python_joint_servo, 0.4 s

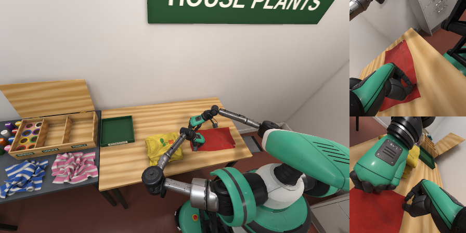R joints 78 10 -77 66 88 -58 -36, 541 113 48, 1 0 -100, 11 99 0, 0, tips 15 36 125, 16 57 126, 6 44 74, -10 41 66, -21 39 59. L joints 61 58 -69 110 94 -58 -46, 422 123 23, 1 1 -100, -5 100 1, 0, tips 15 -39 123, 17 -53 124, 7 -45 63, -10 -43 56, -22 -42 51. Torso joints 234. Base. Camera -32 499 971, 60 -24 -76, -26 -96 10
right.servo_j([1.354, 0.167, -1.349, 1.146, 1.537, -1.010, -0.622])
right.gripper.move(0.000)
right.move_thumb(0.015, 0.036, 0.125)
right.move_index(0.016, 0.057, 0.126)
right.move_middle(0.006, 0.044, 0.074)
right.move_ring(-0.010, 0.041, 0.066)
right.move_little(-0.021, 0.039, 0.059)
left.servo_j([1.056, 1.020, -1.199, 1.928, 1.634, -1.013, -0.805])
left.gripper.move(0.000)
left.move_thumb(0.015, -0.039, 0.123)
left.move_index(0.017, -0.053, 0.124)
left.move_middle(0.007, -0.045, 0.063)
left.move_ring(-0.010, -0.043, 0.056)
left.move_little(-0.022, -0.042, 0.051)
torso.move(0.234)
base.move(0.000, 0.000, 0.000)

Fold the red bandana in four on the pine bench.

right.servo_j([1.364, 0.169, -1.354, 1.166, 1.511, -0.999, -0.553])
right.gripper.move(0.007)
right.move_thumb(0.015, 0.033, 0.125)
right.move_index(0.016, 0.061, 0.126)
right.move_ring(-0.010, 0.041, 0.065)
left.servo_j([1.083, 1.018, -1.182, 1.951, 1.641, -1.044, -0.768])
left.move_thumb(0.016, -0.050, 0.120)
left.move_index(0.018, -0.044, 0.120)
left.move_little(-0.021, -0.042, 0.051)
